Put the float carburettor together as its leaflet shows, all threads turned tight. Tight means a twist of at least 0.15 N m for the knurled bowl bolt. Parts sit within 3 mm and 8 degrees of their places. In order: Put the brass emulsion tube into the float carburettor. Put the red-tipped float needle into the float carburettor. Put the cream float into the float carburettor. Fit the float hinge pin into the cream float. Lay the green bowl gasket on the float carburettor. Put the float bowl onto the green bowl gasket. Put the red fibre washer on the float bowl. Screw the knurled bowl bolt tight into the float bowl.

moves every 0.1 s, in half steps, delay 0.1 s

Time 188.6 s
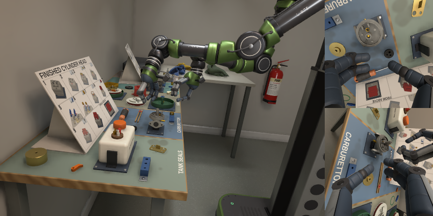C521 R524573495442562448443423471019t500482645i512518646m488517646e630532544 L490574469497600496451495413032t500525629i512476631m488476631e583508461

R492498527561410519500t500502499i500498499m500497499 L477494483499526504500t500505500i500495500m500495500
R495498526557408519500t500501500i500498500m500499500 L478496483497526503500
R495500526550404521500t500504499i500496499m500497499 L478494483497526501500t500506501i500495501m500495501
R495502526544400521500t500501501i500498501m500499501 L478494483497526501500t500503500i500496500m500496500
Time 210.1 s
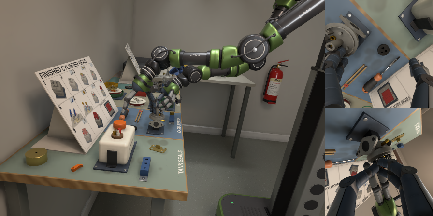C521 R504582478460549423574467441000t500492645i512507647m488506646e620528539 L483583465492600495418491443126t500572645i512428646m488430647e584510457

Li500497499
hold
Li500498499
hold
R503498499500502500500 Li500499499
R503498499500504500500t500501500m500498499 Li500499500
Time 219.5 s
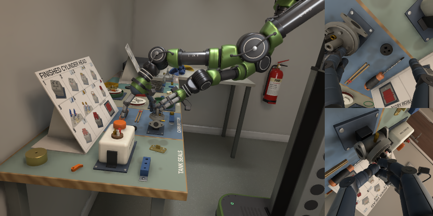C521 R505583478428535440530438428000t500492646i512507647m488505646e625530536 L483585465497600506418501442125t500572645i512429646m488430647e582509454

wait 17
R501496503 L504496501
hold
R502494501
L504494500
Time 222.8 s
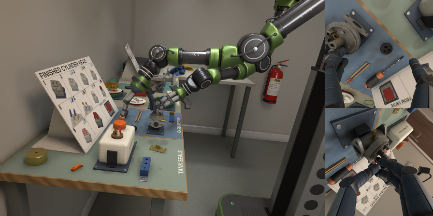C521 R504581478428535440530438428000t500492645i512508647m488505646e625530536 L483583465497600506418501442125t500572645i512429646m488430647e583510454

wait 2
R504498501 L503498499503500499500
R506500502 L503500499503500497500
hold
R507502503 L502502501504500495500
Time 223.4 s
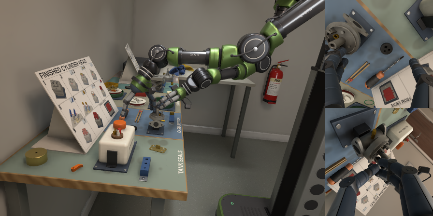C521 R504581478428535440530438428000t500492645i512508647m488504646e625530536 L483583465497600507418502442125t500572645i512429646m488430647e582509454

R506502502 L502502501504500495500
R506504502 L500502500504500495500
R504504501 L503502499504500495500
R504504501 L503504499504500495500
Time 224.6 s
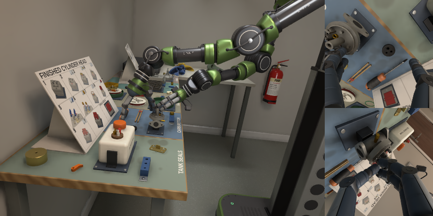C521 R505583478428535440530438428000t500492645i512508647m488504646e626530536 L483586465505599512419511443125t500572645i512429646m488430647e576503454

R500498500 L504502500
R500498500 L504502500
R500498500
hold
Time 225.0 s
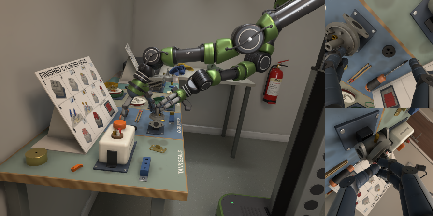C521 R505583478428535440530438428000t500492645i512508647m488504646e625530536 L483587465506599512419512443125t500572645i512429646m488430647e576502454

L504498501
hold
hold
hold
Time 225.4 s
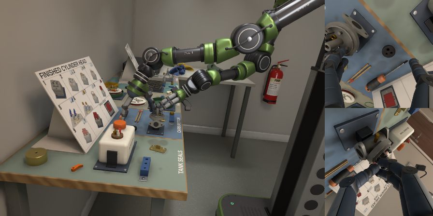C521 R505583478428535440530438428000t500492645i512508647m488504646e625530536 L483587465506599512419512443125t500572645i512429646m488430647e575502454

hold
R500498500
hold
hold
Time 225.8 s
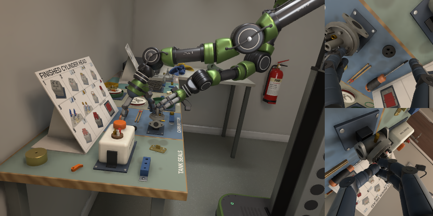C521 R505583478428535440530438428000t500492645i512508647m488504646e625530536 L483587465506599512419512443125t500572645i512429646m488430647e575502454

R500498500
hold
hold
Li500500501
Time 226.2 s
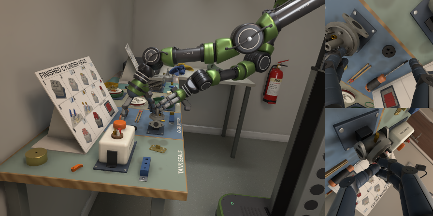C521 R504583478428535440530438428000t500493645i512508647m488504646e625529536 L483587465506599512419512443125t500572645i512429646m488430647e575502454

hold
hold
hold
hold
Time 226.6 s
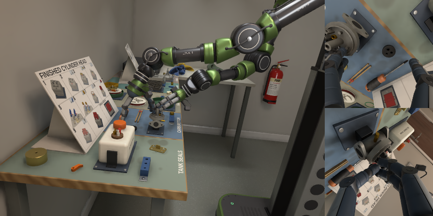C521 R504583478428535440530438428000t500493645i512508647m488504646e625529536 L483587465506599512419512443125t500572645i512429647m488430647e575502454

hold
Li500500499
hold
hold
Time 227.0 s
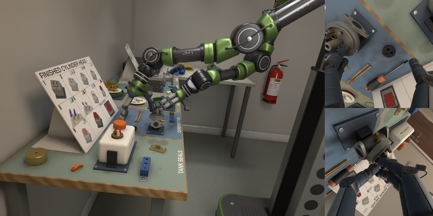C521 R504583478428535440530438428000t500493645i512508647m488504646e625529536 L483587465506599512419512443125t500572645i512430647m488430647e575502454

hold
hold
hold
hold
hold
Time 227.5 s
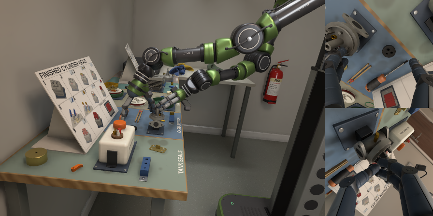C521 R504583478428535440530438428000t500493645i512508647m488504646e625529536 L483587465506599512419512443125t500572645i512429646m488430647e575502454

L504496500
hold
L504494500
hold
R502496501 L504494501
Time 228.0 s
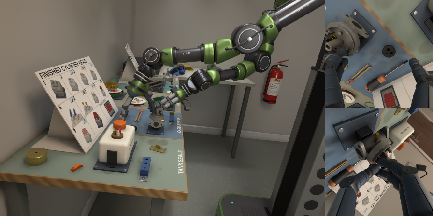C521 R504583478428535440530438428000t500493645i512508647m488504646e625529536 L483587465506599512419512443125t500572645i512430646m488430647e576502454

L504494501
R502494501 L504494501
R502494501 L504492501
R502494501
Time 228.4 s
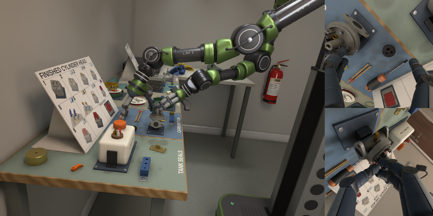C521 R504583478428535440530438428000t500493645i512508647m488504646e625529536 L483586465506599512419512443125t500572645i512430646m488430647e576503454

R502494501 L504492500
R502494501
R502494501 L504494500
R502494501 L504494501
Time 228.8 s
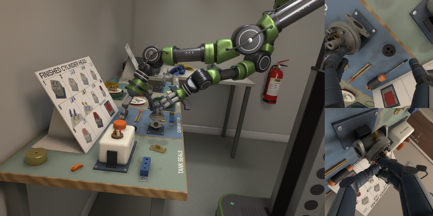C521 R504582478428535440530438428000t500493645i512508647m488504646e625530536 L483585465506599512419512443125t500572645i512430646m488430647e576503453

R502494501 L504494501
hold
hold
hold
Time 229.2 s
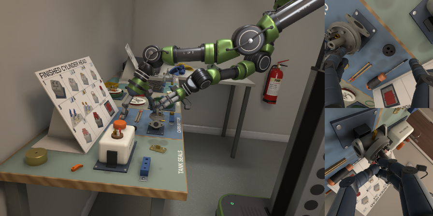C521 R504581478428535440530438428000t500493645i512508647m488504646e625530536 L483585465506599512419512443125t500572645i512430646m488430647e576503453

hold
R502496501 L502496501
R499496502 L501494503
R499494504 L500494504
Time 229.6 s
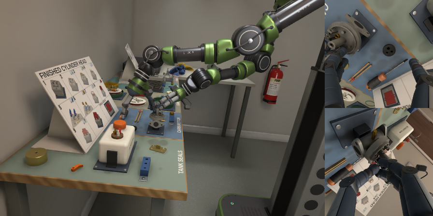C521 R504581478428535440530438428000t500493645i512508647m488504646e625530536 L483585465506599512419512443125t500572645i512430646m488430647e576503453

R498494506 L500494506
R499494508 L499494508
R498496510 L499494508
R498496510 L498494510
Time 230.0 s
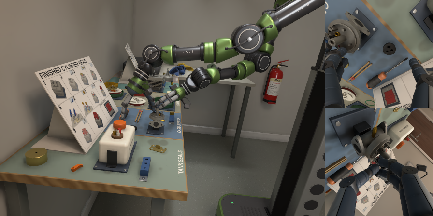C521 R503581478428535440530438428000t500493645i512508647m488504646e625530536 L482584466506599512419512443125t500572645i512430646m488430647e576502454

R498496512 L498494510
R498496512 L498494512
R498496512500502500500 L500494513
R500496513 L501496513500502500500
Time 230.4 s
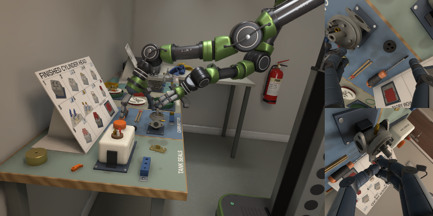C521 R503580480428535440530438428000t500493645i512508647m488504646e625530537 L481584467505599512419512443125t500572645i512430646m488430647e574501455

R500498513 L503496516
R503498514500504500500 L504496517499504502500
R505498515499506502500 L506496517499504502500
R508498514499506502500 L507496515499506502500
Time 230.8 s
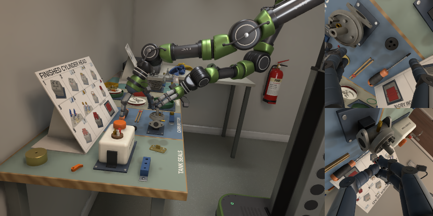C521 R502580482427535441529438427000t500493645i512508647m488504646e625530537 L481584470505599512418511444125t500572645i512430646m488430647e573499456

R510498512499506502500 L509496516499506502500
R511498511499506502500 L509496516500506500500
R514498509499508502500 L511496515500508500500
R514498508 L513496511
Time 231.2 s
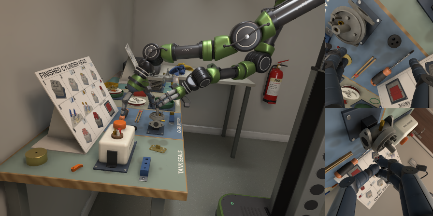C521 R503580484425534443527438427000t500493645i512508647m488504646e627531538 L482584472505599512416511446125t500572645i512430646m488430647e575500457

R516500504499506502500 L516498508499508502500
R516500502500506500500 L517498506
R517500500500506500500 L517498506499506502500
R516498502499506502500 L515496506499506502500
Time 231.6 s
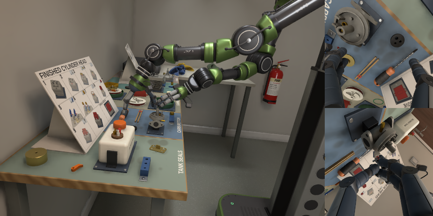C521 R505580485423534446525438426000t500493645i512508647m488504646e629531539 L484584473505599511414510449125t500572645i512430646m488430647e577503457

R515498501499506502500 L512496507499506502500
R515498501499506502500 L513496505499506502500
R515500501 L513498505
R515500501500504500500 L511498504500504500500
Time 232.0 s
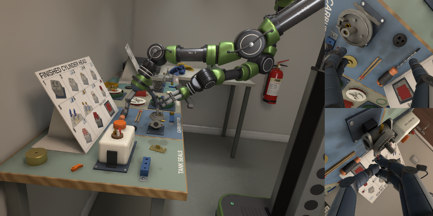C521 R507580485421533448523438425000t500493645i512508647m488504646e631532539 L485583474505599511413509452125t500572645i512430646m488430647e580506457

R513500500500504500500 L511498504500504500500
R511498500499504502500 L509498504500504500500
R508498501499504502500 L509498504
R506498500
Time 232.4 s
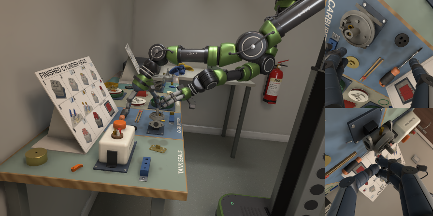C521 R509580485420533450521438425000t500493645i512508647m488504646e632532539 L486583475505599510412509454125t500572645i512430646m488430647e582508457

hold
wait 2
R504498501 L503496499
R506498502 L503492499t500499500i500501500m500501500
R509498505 L501486498
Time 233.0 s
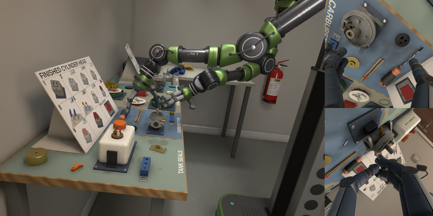C521 R509580485419532451521438425000t500493645i512508647m488504646e633532539 L487583475505599510412509454125t500572645i512430646m488430647e582509457

R511498506 L499476497t500497500i500503500m500503500
R512496509 L498462495t500494502i500505501m500504501
R514496509 L496450494t500497500i500503500m500502500
L498444493498490499500t500495501i500504501m500503501
